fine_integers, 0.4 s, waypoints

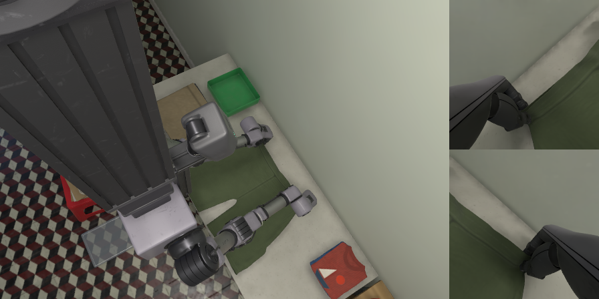R 609 -171 36, -11 3 -99, 98 18 -10, 0, tips 10 44 123, 21 50 126, 5 54 128, -11 47 121, -28 48 109. L 608 173 36, -11 -3 -99, -98 17 10, 0, tips 14 -38 125, 21 -51 126, 5 -51 127, -11 -47 122, -28 -48 109. Base. Camera 24 -290 1641, 23 30 -93, 87 -49 6
60904,-17055,3643,-19483,-23308,723,0,997,4378,12327,2067,5033,12560,500,5439,12774,-1079,4736,12123,-2829,4811,10904,60834,17343,3598,19549,-23247,-682,0,1373,-3849,12475,2072,-5094,12582,500,-5100,12696,-1074,-4696,12165,-2835,-4842,10934,0,0,0

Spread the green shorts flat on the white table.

60666,-17072,3527,-19481,-23292,744,32,2305,8783,9379,1878,2158,11002,500,3607,11726,-1077,4743,12154,-2877,4867,10930,60582,17394,3482,19536,-23240,-700,0,2279,-8556,9469,1869,-2157,10970,500,-3425,11699,-1126,-4772,12166,-2838,-4884,10933,1532,0,1
